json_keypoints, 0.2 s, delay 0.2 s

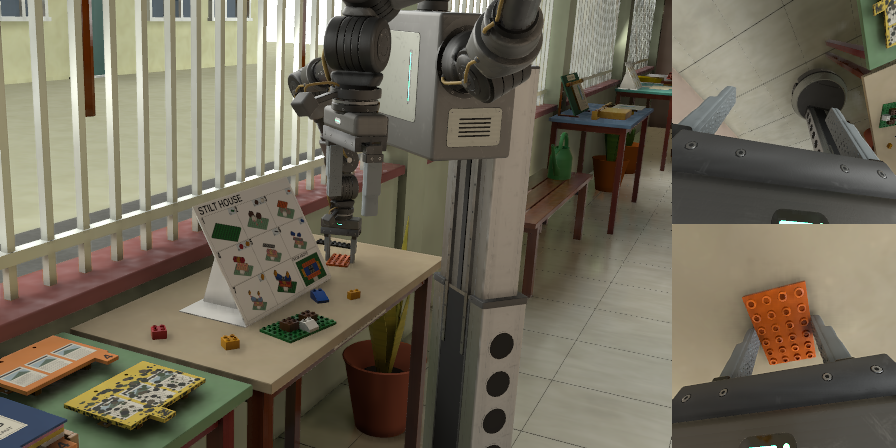R -39 -600 13, 0 0 -100, 81 -59 0, 62. L 427 468 466, 0 0 -100, 0 -100 0, 110. Base. Camera 894 1481 725, -39 -88 -26, -92 39 4
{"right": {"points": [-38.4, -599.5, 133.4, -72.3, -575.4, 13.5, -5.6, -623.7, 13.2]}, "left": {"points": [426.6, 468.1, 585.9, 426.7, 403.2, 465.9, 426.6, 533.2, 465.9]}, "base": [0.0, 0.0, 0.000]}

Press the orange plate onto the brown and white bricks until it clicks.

{"right": {"points": [-32.1, -573.0, 180.5, -61.3, -550.8, 60.7, -4.2, -595.4, 60.4]}, "left": {"points": [426.7, 468.3, 585.9, 426.7, 403.3, 465.9, 426.6, 533.3, 465.9]}}
